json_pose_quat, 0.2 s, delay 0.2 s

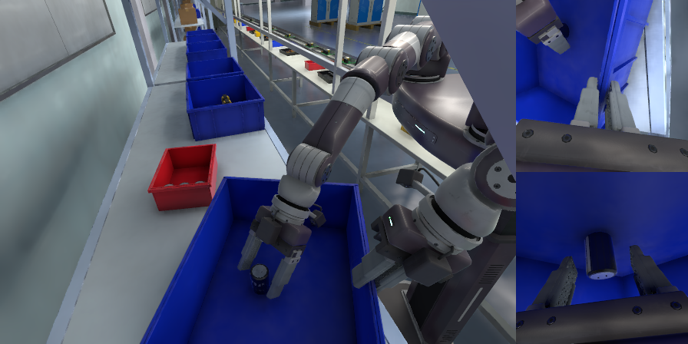R 513 360 41, 42 43 -80, -72 69 0, 70. L 347 415 120, 48 -6 -88, -87 11 -48, 15. Camera 465 659 482, 9 -82 -57, -100 -6 -7
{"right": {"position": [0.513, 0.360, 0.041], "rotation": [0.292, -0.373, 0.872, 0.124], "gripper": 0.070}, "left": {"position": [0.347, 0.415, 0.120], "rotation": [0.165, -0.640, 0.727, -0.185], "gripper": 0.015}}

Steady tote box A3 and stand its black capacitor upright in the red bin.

{"right": {"position": [0.514, 0.360, 0.041], "rotation": [0.291, -0.374, 0.872, 0.124], "gripper": 0.025}, "left": {"rotation": [0.171, -0.639, 0.725, -0.192], "gripper": 0.010}}
